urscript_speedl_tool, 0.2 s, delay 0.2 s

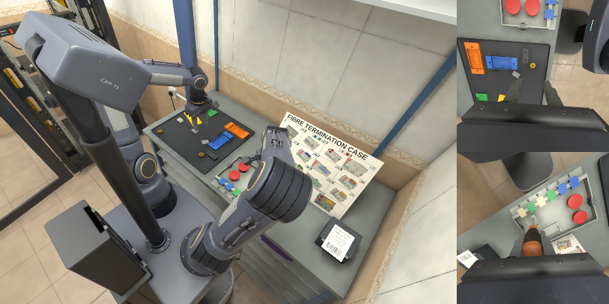R 154 709 479, 0 100 1, -40 0 92, 29. L -106 669 734, -1 100 0, -69 -1 -72, 46. Base. Camera 902, 2 76 65, 100 -2 0

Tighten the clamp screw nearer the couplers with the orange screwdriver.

speedl(in_tool([0.006, -0.001, 0.016, 0.00, 0.00, 0.57]), a=5) # right
rq_move(255) # right
speedl(in_tool([0.000, 0.000, 0.000, 0.00, 0.00, 0.00]), a=5) # left
rq_move(148) # left
set_base([0.000, 0.000, 0.00])
